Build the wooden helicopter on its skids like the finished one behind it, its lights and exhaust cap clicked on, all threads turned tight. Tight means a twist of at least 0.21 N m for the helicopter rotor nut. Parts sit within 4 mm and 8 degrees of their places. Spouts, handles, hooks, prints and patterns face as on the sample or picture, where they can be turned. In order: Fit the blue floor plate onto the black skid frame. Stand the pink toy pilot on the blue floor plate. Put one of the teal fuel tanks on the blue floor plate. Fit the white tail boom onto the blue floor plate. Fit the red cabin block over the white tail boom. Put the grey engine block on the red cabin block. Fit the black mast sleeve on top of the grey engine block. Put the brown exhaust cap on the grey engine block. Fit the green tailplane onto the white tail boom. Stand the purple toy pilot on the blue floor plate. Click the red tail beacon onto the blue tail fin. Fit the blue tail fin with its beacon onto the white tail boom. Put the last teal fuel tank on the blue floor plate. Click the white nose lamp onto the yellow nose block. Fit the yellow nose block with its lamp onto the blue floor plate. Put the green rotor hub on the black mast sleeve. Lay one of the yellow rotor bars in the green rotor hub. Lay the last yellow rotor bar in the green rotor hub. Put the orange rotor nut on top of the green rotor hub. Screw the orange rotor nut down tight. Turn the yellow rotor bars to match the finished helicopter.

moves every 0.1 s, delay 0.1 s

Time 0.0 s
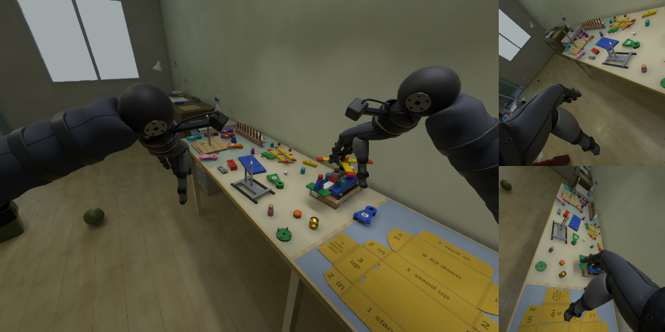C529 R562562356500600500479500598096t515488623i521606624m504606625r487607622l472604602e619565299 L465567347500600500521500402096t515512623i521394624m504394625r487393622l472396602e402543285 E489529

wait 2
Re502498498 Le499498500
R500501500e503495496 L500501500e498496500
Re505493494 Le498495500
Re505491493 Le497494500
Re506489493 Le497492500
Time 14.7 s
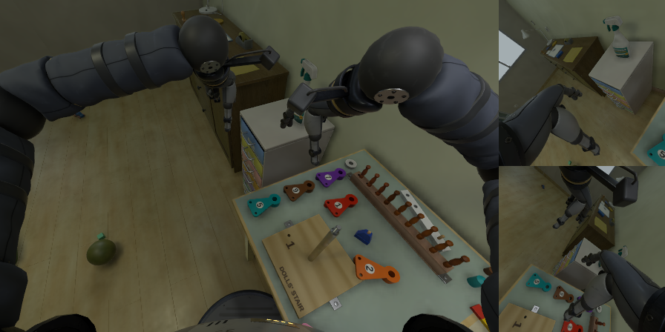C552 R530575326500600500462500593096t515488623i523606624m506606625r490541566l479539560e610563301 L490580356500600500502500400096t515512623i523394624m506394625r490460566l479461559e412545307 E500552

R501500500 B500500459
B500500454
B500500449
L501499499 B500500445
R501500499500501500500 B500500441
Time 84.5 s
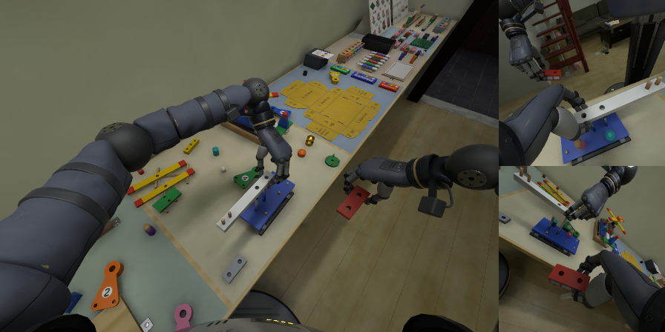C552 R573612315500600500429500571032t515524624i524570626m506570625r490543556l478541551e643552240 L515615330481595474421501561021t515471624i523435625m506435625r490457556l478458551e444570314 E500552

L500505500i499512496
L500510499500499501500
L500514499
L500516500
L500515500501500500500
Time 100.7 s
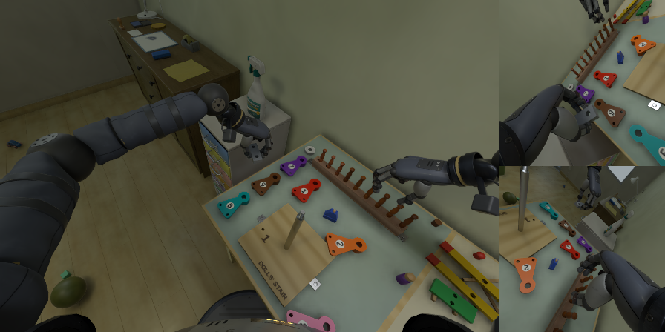C552 R593612316500600500427500568042t515519624i524575625m506575625r490540567l478539560e643544233 L508617354500600500403500476024t515474624i524435625m506435626r490457556l478459551e416572306 E500552

Lm500507497 B500500533
B500500528
L501499500 B500500522
B500500517
R501500499 L501500500t501483496i499507498m499508497 B500500511
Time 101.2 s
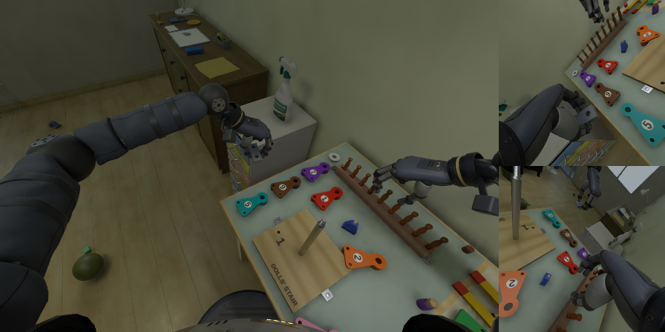C552 R593612316500600500427500568042t515519624i524575625m506575625r490540567l478539560e643544231 L508617354500600500403500476024t515474624i524435625m506435625r490457556l478459551e418572308 E500552

hold
B498500501
Lt501485496 B494500502
L500499499t501487496i499506498m500507497 B489500504
Lt501488497m500506498 B484500507
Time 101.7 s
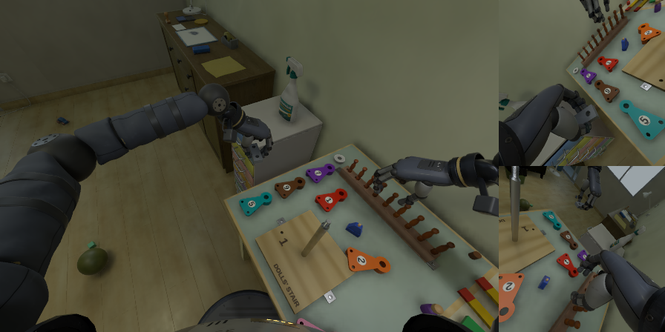C552 R593612316500600500427500568042t515519624i524575625m506575625r490540567l478539560e643544230 L508618354500600500403500476023t515473624i524435625m506435625r490457556l478459551e418572307 E500551

B479500509
Lt501484496i499507499m500507498 B473500511
Lt502481495i499509498m500509497 B468500512
B464500514
Lt501483496 B460499517
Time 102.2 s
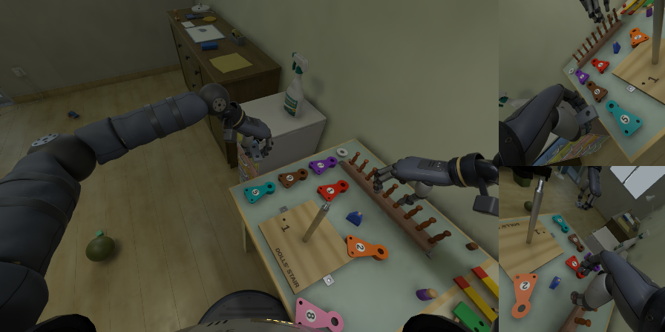C552 R593612316500600500427500568042t515519624i524575625m506575625r490540567l478539560e643544229 L508617354500600500403500476023t515473624i524435626m506435626r490457556l478459551e417572305 E500551

Lt501486496i499507498m500508497 B455499519
Lt501488497i499506498m500507497 B450499519
Lt501490498i499505499m500506498 B447499519
Lt501490498i499504499m499505498 B443499521
B440499523
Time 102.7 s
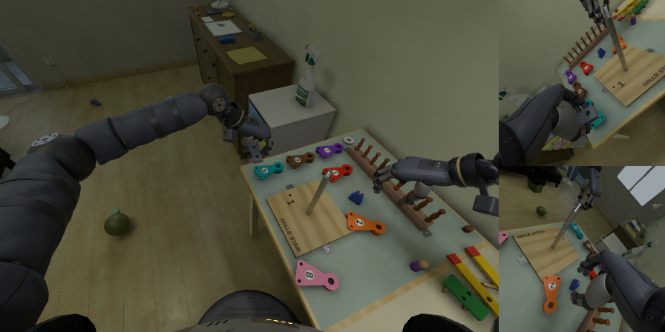C552 R593612316500600500427500568042t515519624i524575625m506575625r490540567l478539560e643544231 L508617354500600500403500476024t515474624i524435625m507435626r490457556l478459551e418572308 E500551

R499500500 Lt501490498 B437499524
B435498526
B432498527
B430498527
B428498526
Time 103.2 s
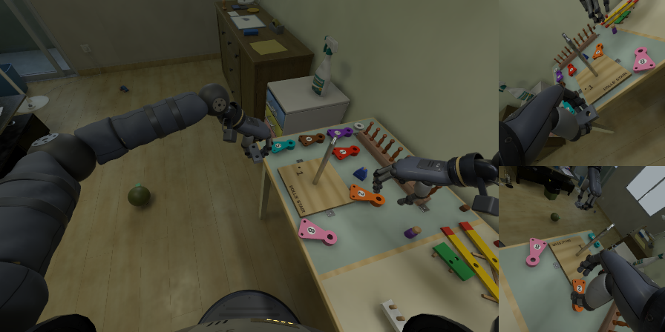C552 R593612316500600500427500568042t515519624i524575625m506575625r490540567l478539560e643544228 L508617354500600500403500476024t515474625i524435626m506435625r490457556l478459551e417572303 E500552

B427498527
B426498528
L499500500 B426498528
B426498528
B426498528
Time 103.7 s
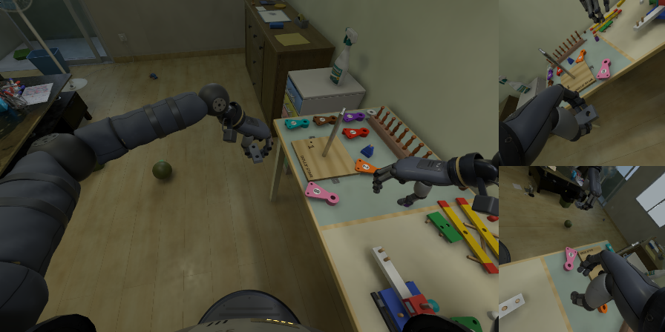C552 R593612316500600500427500568042t515519624i524575625m506575625r490540567l478539560e643544231 L508617354500600500403500476024t515474625i524435626m506435625r490457556l478459551e418572308 E500552

B426498528
B427498528
B429498527
B431498527
B433498525
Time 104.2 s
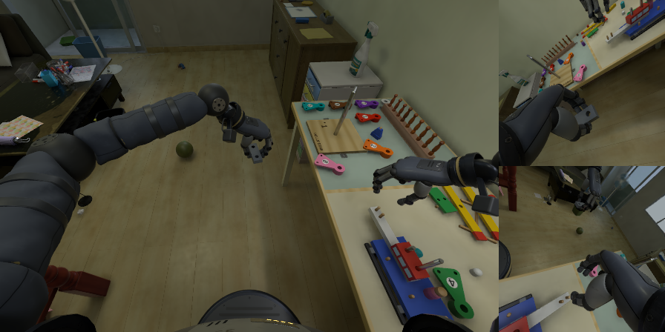C552 R593612316500600500427500568042t515519624i524575625m506575625r490540567l478539560e643544231 L508617354500600500403500476024t515474625i524435626m506435625r490457556l478459551e418572308 E500552

B435498524
B438498523
L501500500 B441498522
Lt500490498m500504499 B444499520
B448499518
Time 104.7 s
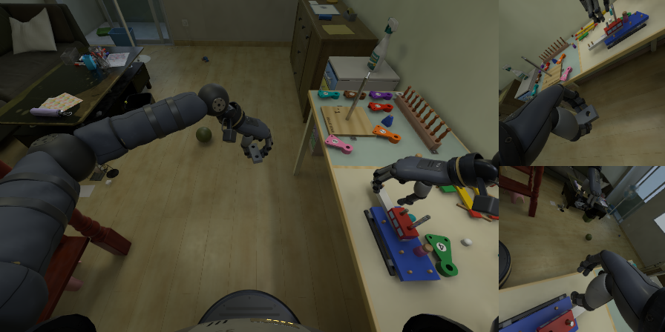C552 R593612316500600500427500568042t515519624i524575625m506575625r490540567l478539560e643544232 L508617354500600500403500476024t515474625i524435626m506435625r490457556l478459551e418572308 E500552

R501500500 B452499518
B456499518
L500500501t500491498 B460499515
B465499513
Lt500492498i500504499r500501500 B470499511
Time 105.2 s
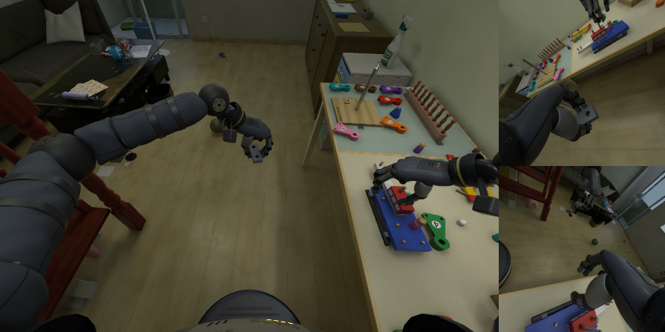C552 R593612316500600500427500568042t515519624i524575625m506575625r490540567l478539560e643544231 L508617354500600500403500476024t515474625i524435626m506434626r490457556l478459551e418572308 E500552

Lr500501501l500500501 B475499509
B479499506
Lt501490497 B484500504
Lt501487497i499505499m500506498 B490500503
Li499506499r500499499l500500499
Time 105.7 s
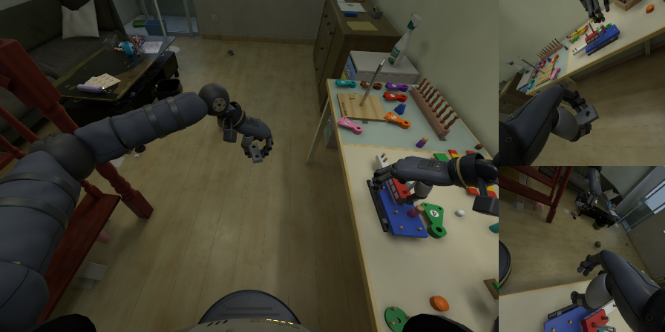C552 R593612316500600500427500568042t515519624i524575625m506575625r490540567l478539560e643544231 L508617354500600500403500476024t515474624i524435626m506434626r490458557l478459552e418572308 E500552

Lt501484496i499508498m500508497 B499500499
B500500490
Lt501486497i499507498 B500500476
R501499498 L501499498t502487497i499506498m500507498 B500500463
R502500498500501500500 Lt502488497i499505498 B500500452
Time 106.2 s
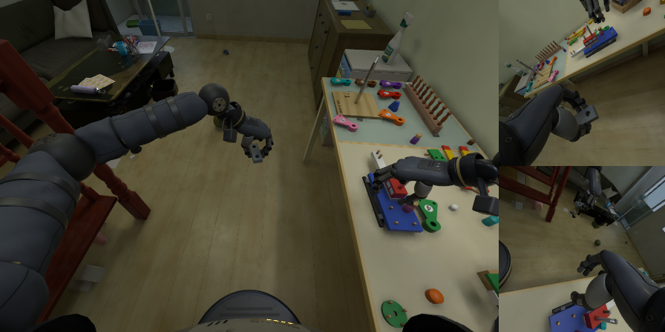C552 R593612316500600500427500568042t515519624i524575625m506575625r490540567l478539560e643544231 L508617354500600500403500476024t514474624i524435626m506435626r490457556l478459551e418572307 E500552

L502500500500501500500t502489498m499506498 B500500443
Lt501490498m499505498 B500500435
R500500499 L501500500t501488497i499505499m499506498 B500500429
Lt501487497m500506498 B500500425
Lt501486497i499506499 B500500423
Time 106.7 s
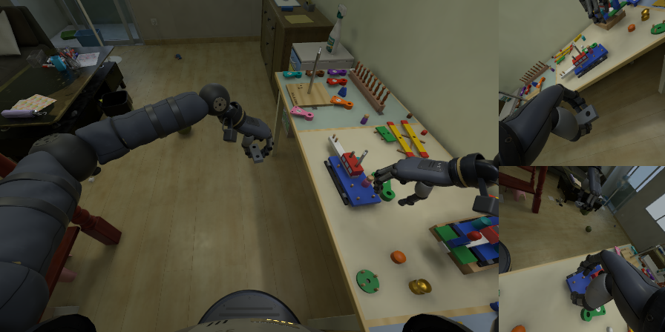C552 R593612315500600500427501569042t515519624i524575625m506575625r490540567l478539560e643544230 L509617354500600500403500477024t515474624i524435625m506435626r490457556l478459551e418572308 E500552

B500500424
R500499500 Lt501488497 B499500426
Lt500490498i499505499m500505498 B499499429
Lt500492498i500504499m500504498 B500499435
Lt500493498l501500501 B500499443
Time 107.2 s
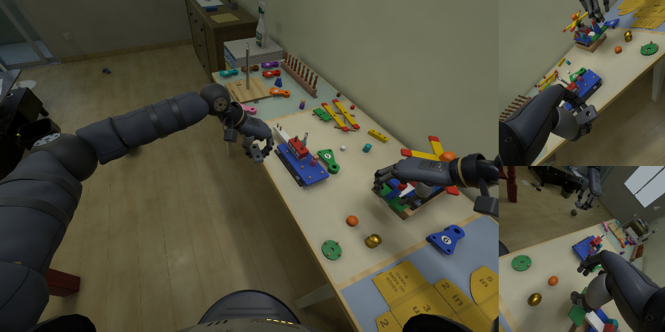C552 R593612315500600500427500569042t515519624i524575625m506575625r490540567l478539560e643544230 L509617354500600500403500477024t515474625i524434626m506435626r490457556l478459551e418572308 E500552

L499500500t500494499i500503499m500503499r500501501 B500499453
Lt500492498m500504499r500501502l501500502 B500499462
R498500500 L498500500t501488497i499505499m500506498 B500499474
Lt501485496i499506498m499507497r499500500l501500500 B499499487
R498500501 L498500500i499507498r499500498l500500499
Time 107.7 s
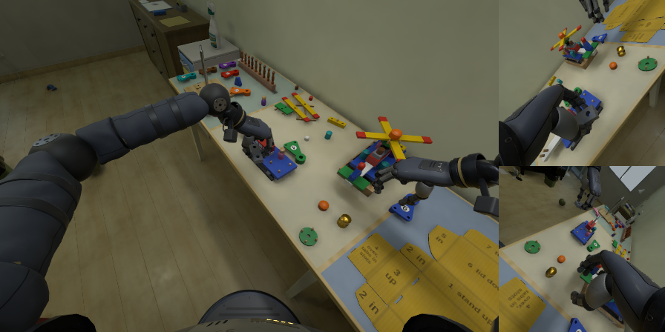C552 R593612316500600500427500569042t515519624i524575625m506575625r490540567l478539560e643544231 L509617354500600500403500477024t515474624i524434626m507434626r490458558l479459552e418572308 E500552

Lm499508497r500499498
Lt502483495i499508498
Lt502482495m500509497
Li499509498
hold
